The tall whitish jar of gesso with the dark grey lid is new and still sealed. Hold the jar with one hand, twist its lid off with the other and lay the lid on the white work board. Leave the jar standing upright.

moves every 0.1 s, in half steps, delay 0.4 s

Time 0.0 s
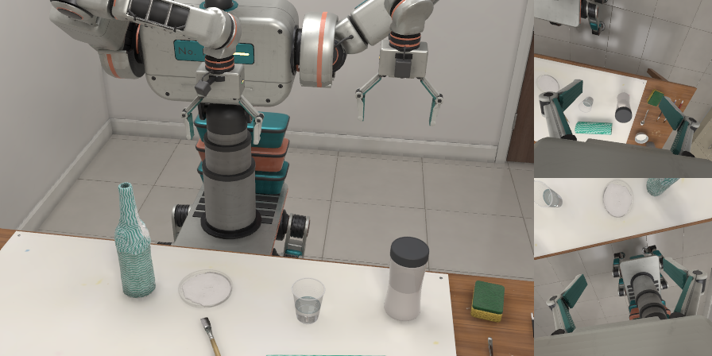C532 R476680587500600500401500517144e397602614 L574666581500600500599500483144e613600655

hold
R499500498500510500500 L504510495498494501500
R497502495500524500471 L511524487494484501471
R496504489500550500500 L523548473488466503500
R495508484500576500500 L534570459479446503500
R493508481500600500500 L541588451473428509500
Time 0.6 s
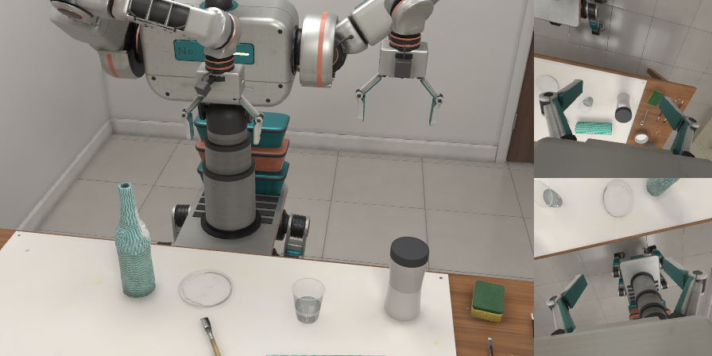C532 R476680587500600500401500517144e397602614 L574666581500600500599500483144e613600655

R491508480500618500500 L542596448466416517500
R491508480500628500500 L538594450463410528500e537562541
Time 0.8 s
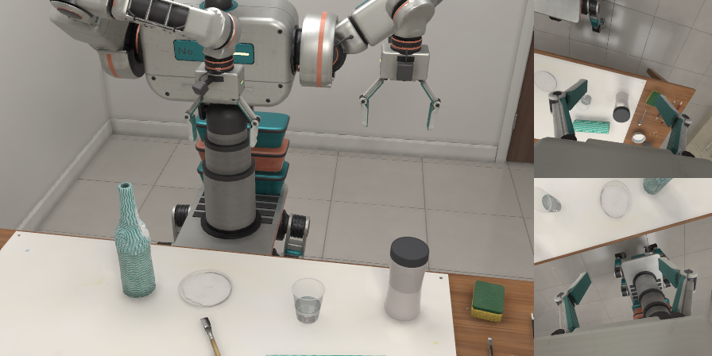C532 R475680586500600500403500525119e397602614 L575669580500600498599500489119e614601655

R493508483500632500500 L531588454463408535500
R494506485500634500500e508490507 L524580458463410544500
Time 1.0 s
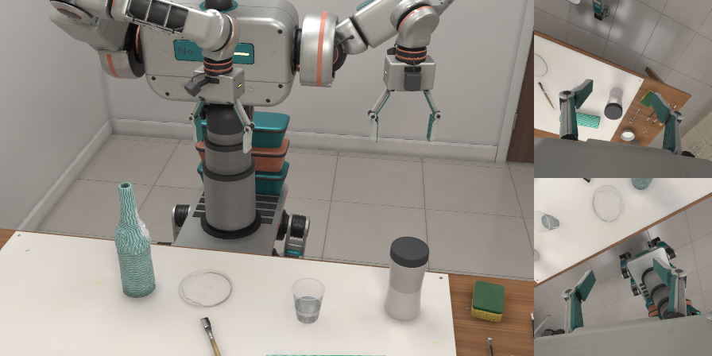C532 R475681585500600500413500548115e397603614 L578675576499600491600501506115e616604656

R492504486500634500500e506486510 L520574463466414550500
R493504488500634500500 L516568468468418556500
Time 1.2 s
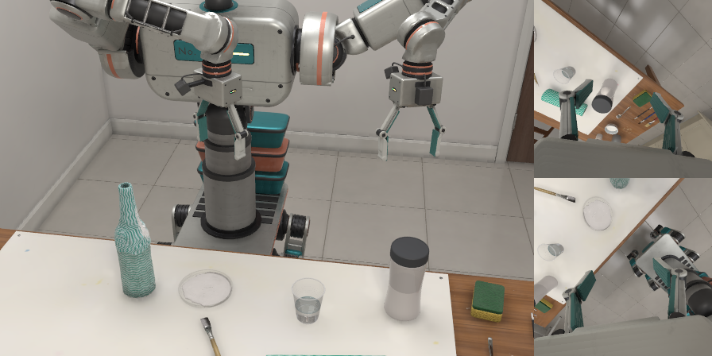C532 R474682583500600500436500577115e397603614 L582684571498598481595508532115e619608658

R494506490500634500500 L512564470470422564500
R495506491500634500500 L509560472471426570500
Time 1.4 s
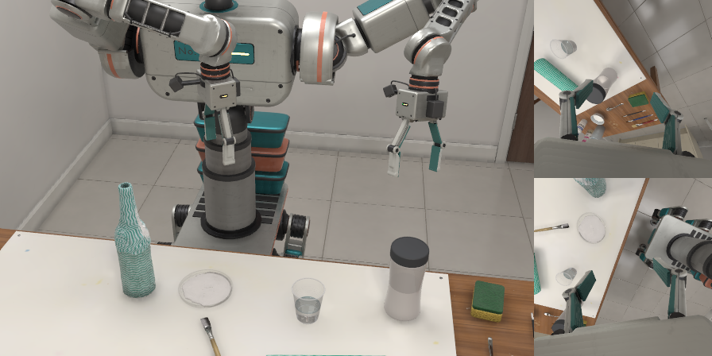C532 R474683582500600500471500596115e397602614 L585692567494595469581523555115e622613662

R495506491500634500500 L507558473474430575500
R494504494498624501500 L504550479480440574500
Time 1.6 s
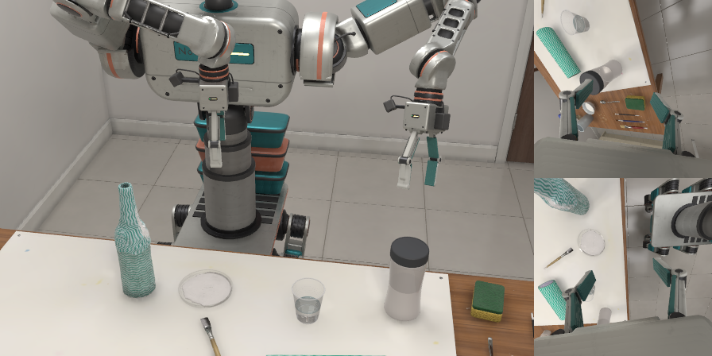C532 R473683581500600500502500600115e398601615 L586697565490591460565536567115e624617666

R495506496500608500500e510484513 L502544483485452569500
R495506496500594500500 L503538485488460563500
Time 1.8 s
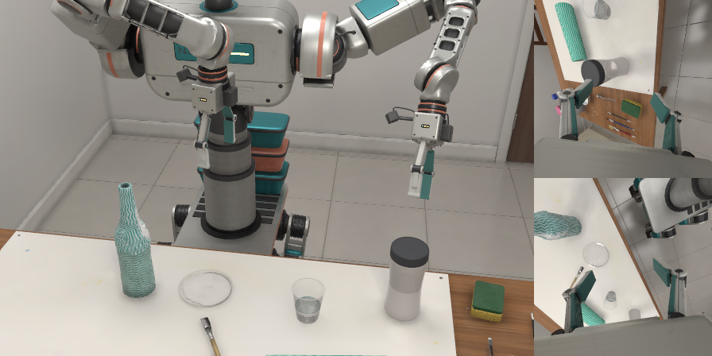C532 R472684579500600500550499586115e398600615 L587704561483583446532556576115e624619670

R495506496500596500500e499502498 L502538483489464564500
R495506496501610502500 L498542480489462576500e523604516
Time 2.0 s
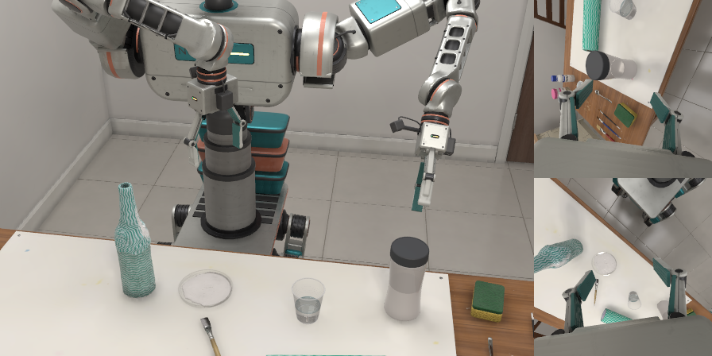C532 R472684579500600500580499559115e398599616 L588709559478574436502566575115e625621672

R495508496500622500500 L499550478488462588500e519586489
R494510494500628500500e495506496 L498552476490464594500e515566459
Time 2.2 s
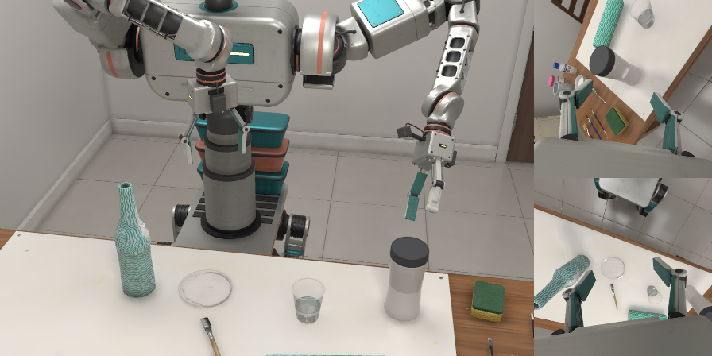C532 R472684579500600500593500537115e399598617 L588712558474567431483567572115e627625672

R493512495500628500500e494508494 L500552479493472592500e512548433
R491516492500630500500 L498546480496478588500e508546422
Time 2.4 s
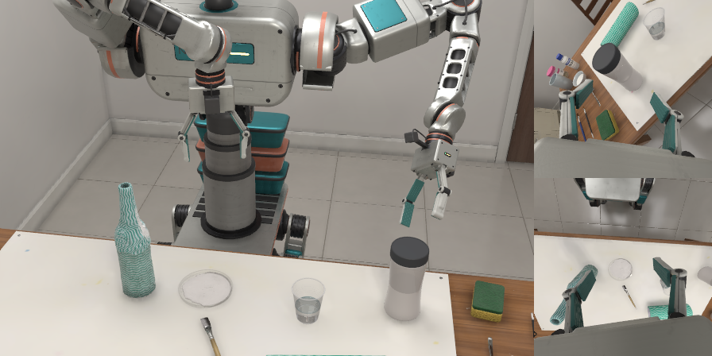C532 R471685578500600500600500502115e400597618 L588716556469557424457563565115e629633674

R490514490500628500500e498502497 L497538483496486576500e501548426
R492514493500620500500e494508494 L500530488495490559500
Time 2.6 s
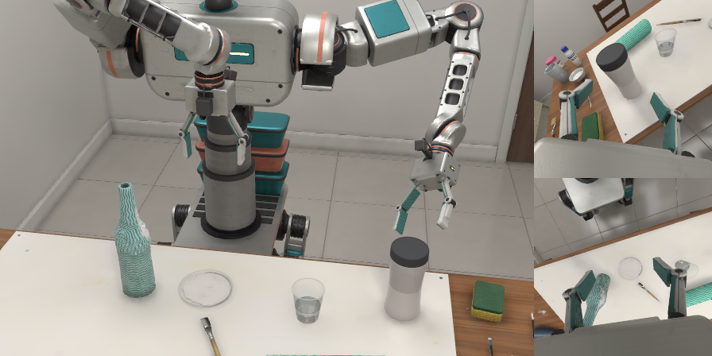C532 R471686578500600500594500465115e400598617 L588720553464544418434550556115e631641674

R490514494500604500500e494508494 L500518493497494539500
R492512493500578500500 L499510494498496520500
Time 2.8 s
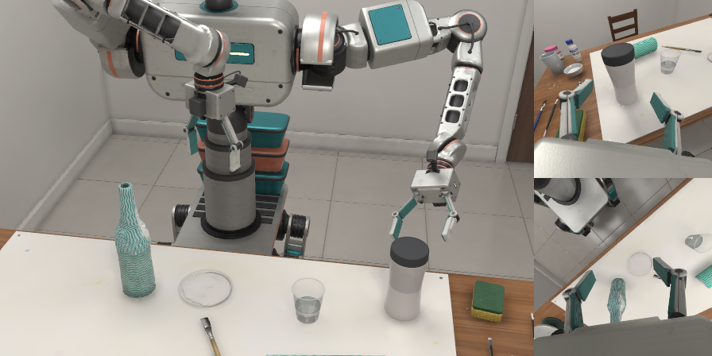C532 R470687577500600500573500432115e399598617 L587725552460532414418530549115e632646669

R495508496500552500500
R500504500500526500500
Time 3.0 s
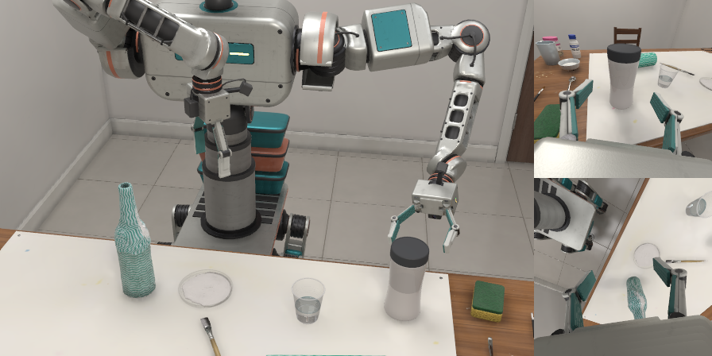C532 R469688576500600500541500409115e399598617 L587728550458521412411511545115e632650662

hold
hold
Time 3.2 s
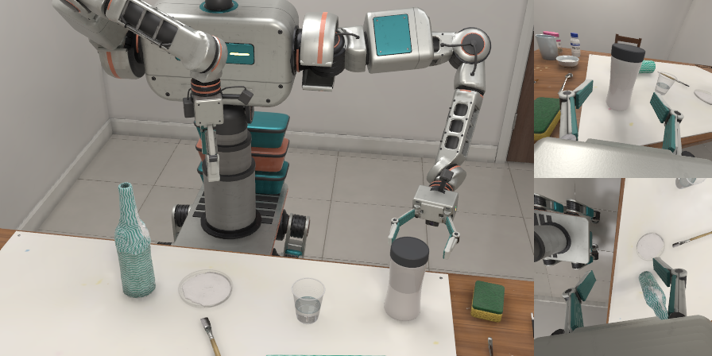C532 R468690576500600500511500401115e398599616 L587730550457515411410501544115e632653658

hold
hold
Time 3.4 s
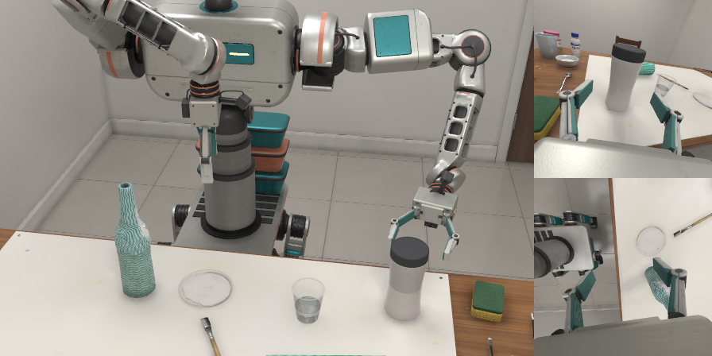C532 R468690576500600500497500400115e399599616 L587730549457514411410500543115e632654656

L493498483
L482498464
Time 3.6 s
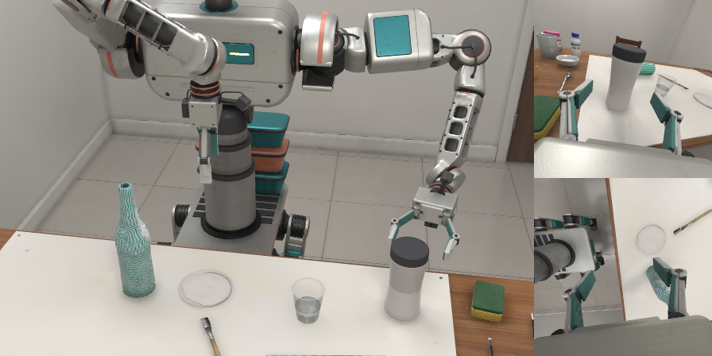C532 R468690575500600500494500400115e399599616 L587730549457514411410500543115e632654656

L467498436
L458498416
L454498404
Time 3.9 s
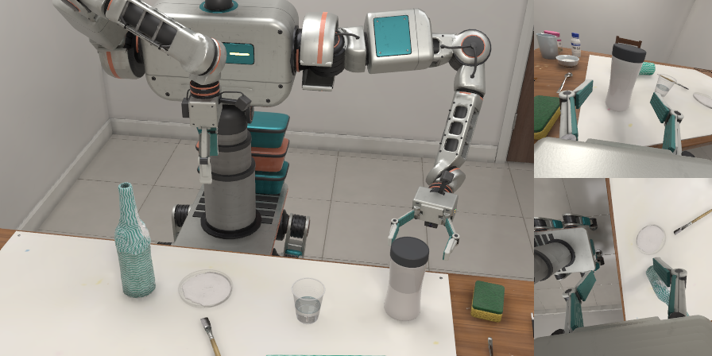C532 R468690575500600500495500400115e399599616 L587730549457514411410500543115e632654656

L456496408
L464498426
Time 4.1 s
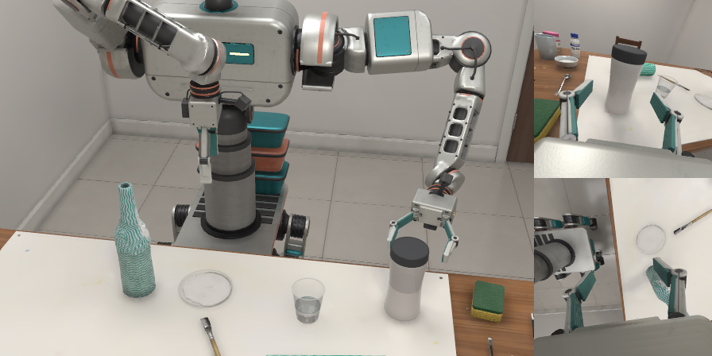C532 R468690575500600500495500400115e399599616 L585730546457514411410500543115e632655655

L473498446
L485498470
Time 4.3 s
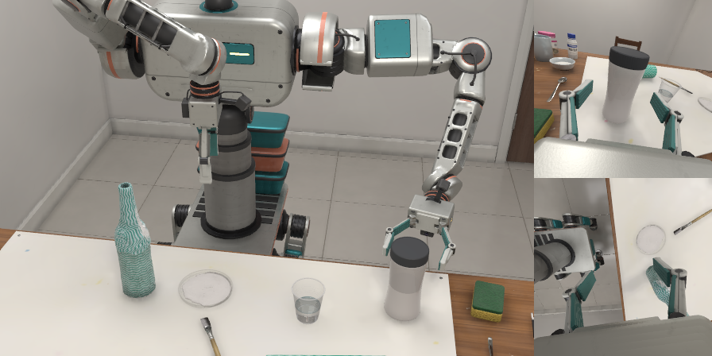C532 R468690575500600500495500400115e399599616 L582730538457514411410500543115e632657650

hold
hold
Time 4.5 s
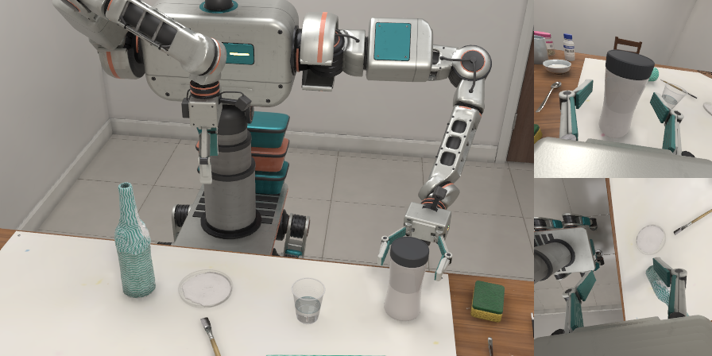C532 R468690575500600500495500400115e399599616 L578730530457514411410500543115e631661644

L500500500500500500460
L500500500500500500460
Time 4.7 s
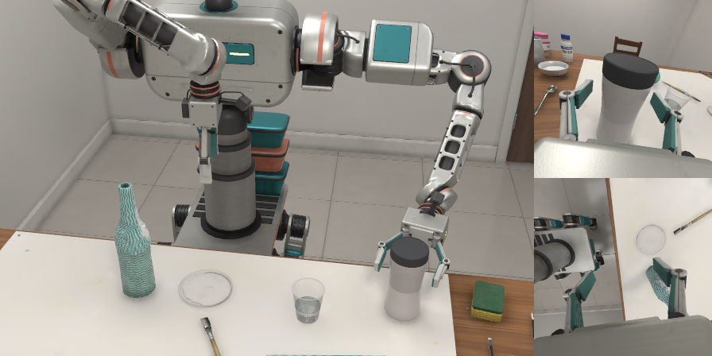C532 R468690575500600500495500400115e399599616 L575730525457514411410500543115e630663640

L500500500500500500460
L500500500500500500460
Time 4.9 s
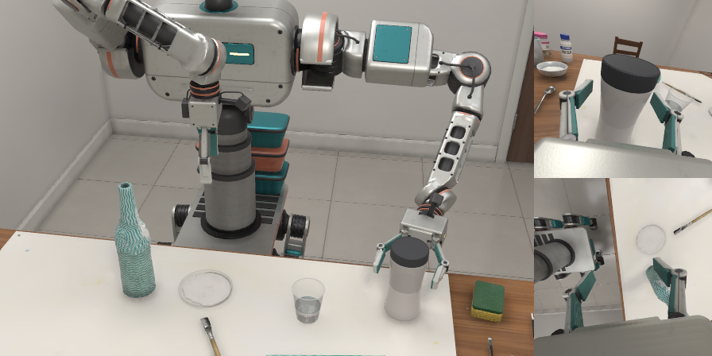C532 R468690575500600500495500400115e399599616 L575729524457514411410500543115e629663639

L500500500500500500460
L500500500500500500460
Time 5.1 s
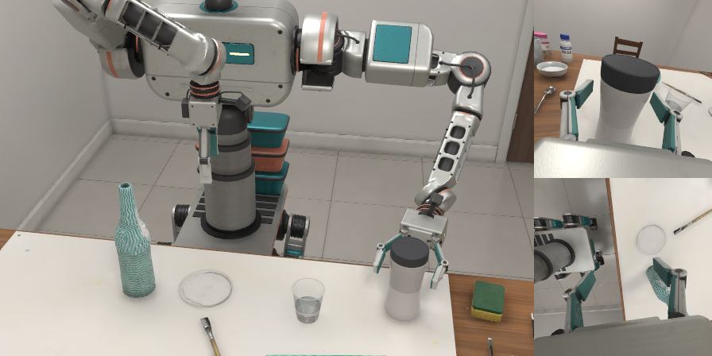C532 R468690575500600500495500400115e399599616 L575729524457514411410500543113e629663639

L500500500500500500490
L500502500500500500490
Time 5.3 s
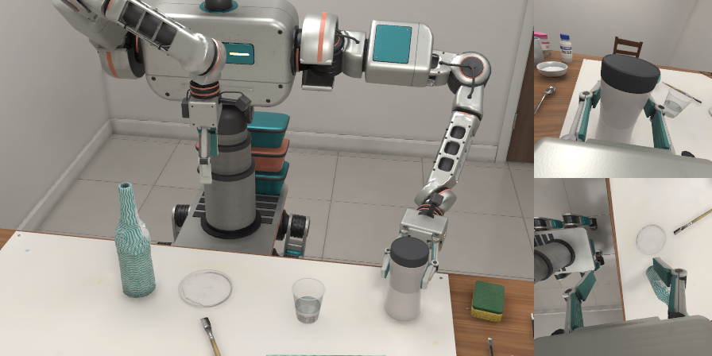C532 R468690575500600500495500400115e399599616 L575729524457514411410500543075e629663639

L500502500500500500490
L500502500500500500490
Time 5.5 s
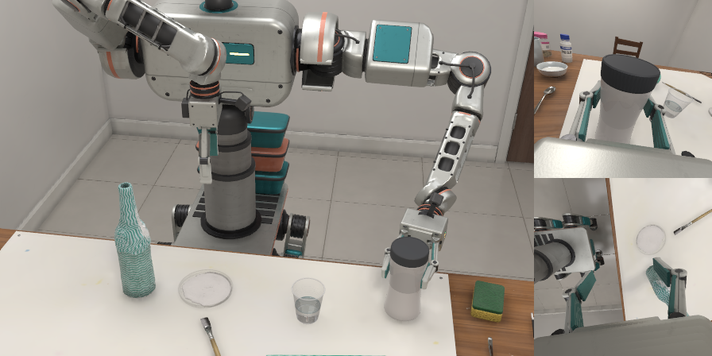C532 R468690575500600500495500400115e399599616 L575729524457514411410500543072e629663639

hold
hold
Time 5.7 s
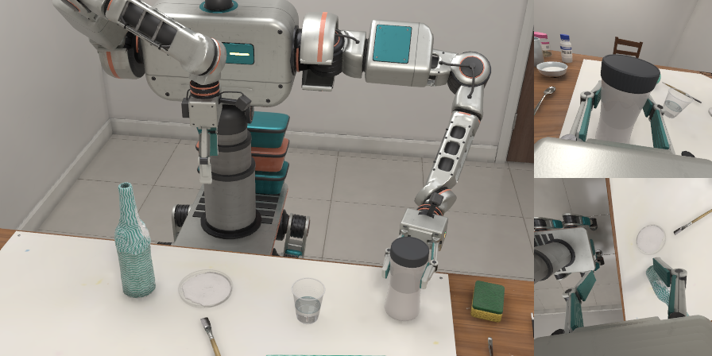C532 R468690575500600500495500400115e399599616 L575729524457514411410500543071e629663639

hold
hold
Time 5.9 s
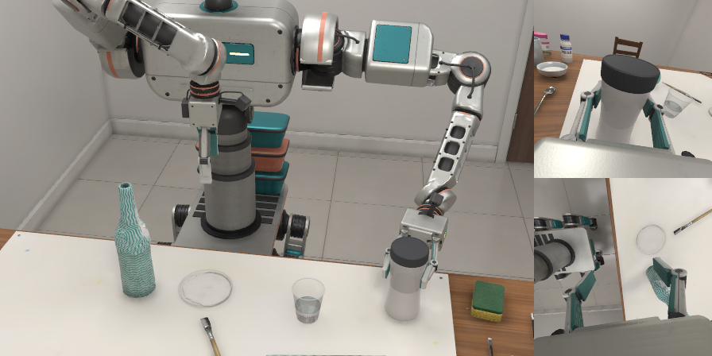C532 R468690575500600500495500400115e399599616 L575729524457514411410500543071e629663639

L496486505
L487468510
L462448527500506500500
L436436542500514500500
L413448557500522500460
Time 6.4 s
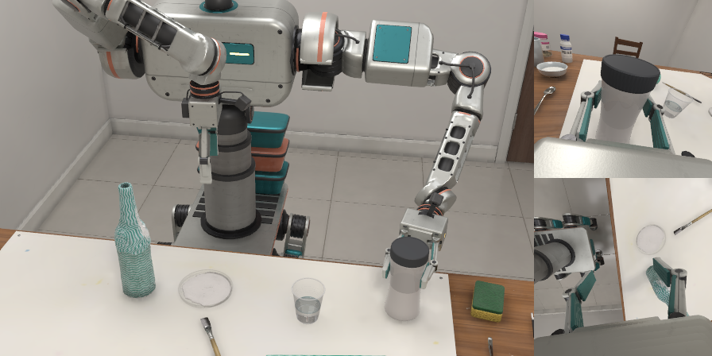C532 R468690576500600500495500400115e399599616 L575729524457514411410500543070e629663639

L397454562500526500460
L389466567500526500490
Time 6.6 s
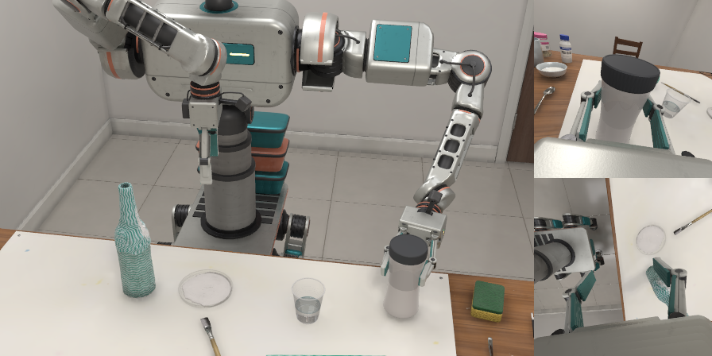C532 R468690575500600500495500400115e399599616 L574727525457514411410500543071e630662640

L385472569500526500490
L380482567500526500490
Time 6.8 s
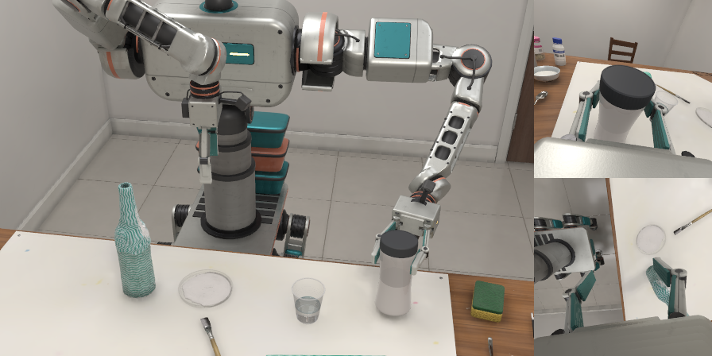C532 R468690575500600500495500400115e399599616 L570723528455515412411500546074e630660644

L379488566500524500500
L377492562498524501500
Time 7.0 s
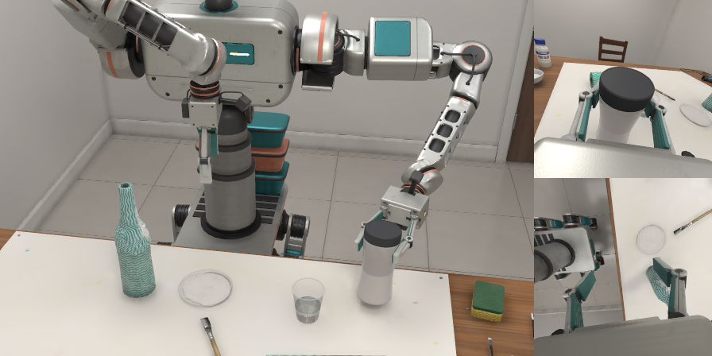C532 R468690575500600500495500400115e399599616 L559718535447515417416500554075e631659646

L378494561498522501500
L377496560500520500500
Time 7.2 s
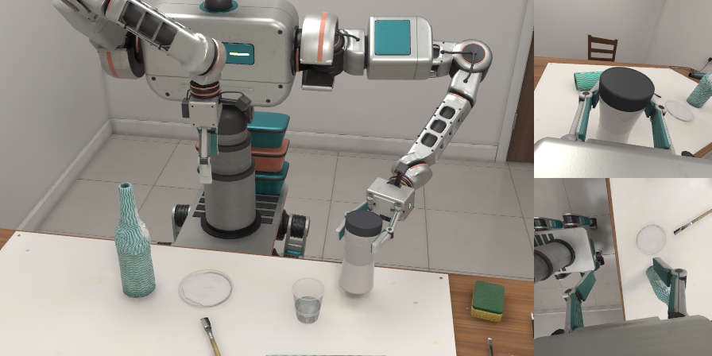C532 R468690575500600500495500400115e399599616 L548716541441515421420500560075e631658647

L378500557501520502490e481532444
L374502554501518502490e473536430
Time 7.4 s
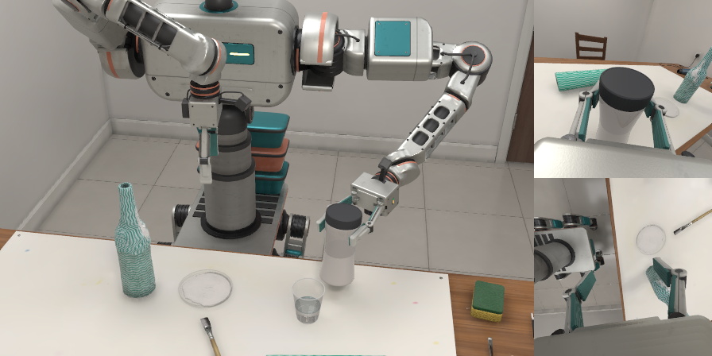C532 R468690575500600500495500400115e399599616 L538715547435515425424500565075e631659645

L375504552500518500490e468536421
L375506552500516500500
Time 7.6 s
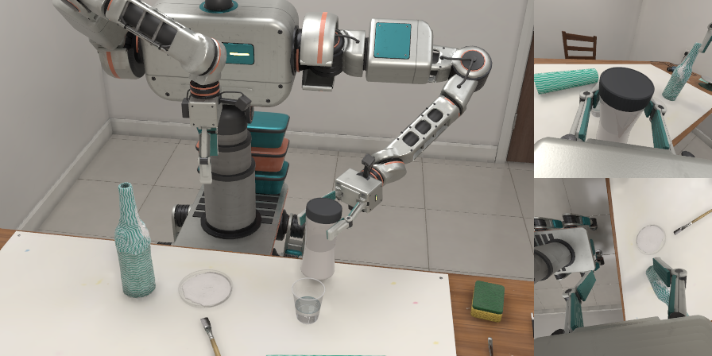C532 R468690575500600500495500400115e399599616 L527715552431514430429501570073e630661642

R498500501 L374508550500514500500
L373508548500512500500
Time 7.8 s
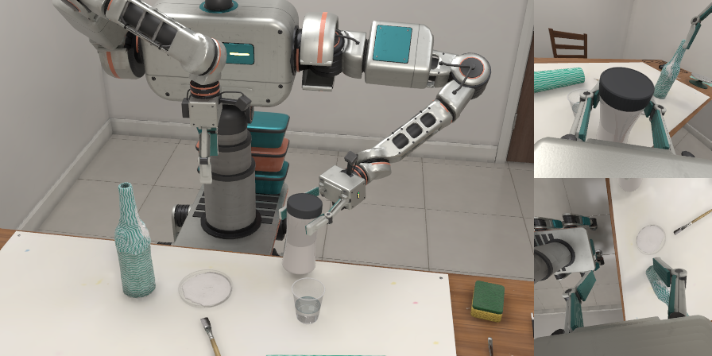C532 R468690575500600500495500400115e399599616 L516715557427514434433500574072e629664638

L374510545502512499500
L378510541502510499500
